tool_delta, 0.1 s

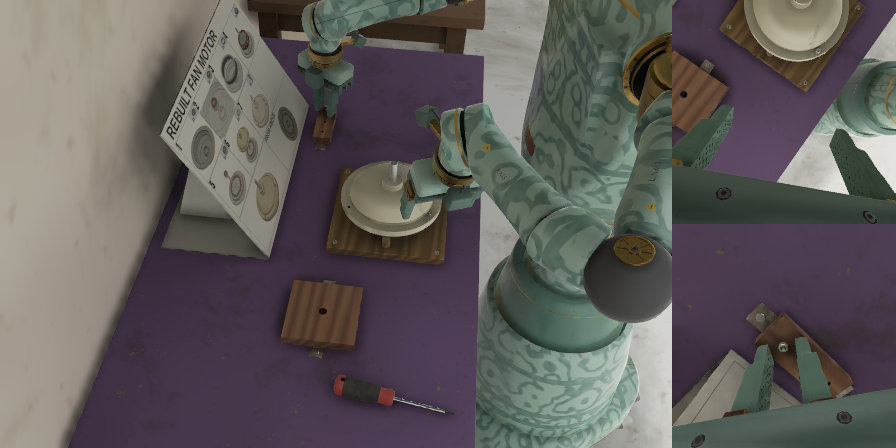R -19 1058 1320, 0 100 0, 77 0 -64, 22. L 157 863 843, -8 94 33, 97 0 25, 90. Base. Camera 1090, 0 73 68, 100 0 0

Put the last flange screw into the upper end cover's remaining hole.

R500501500500500500486 L500500500 B500500500
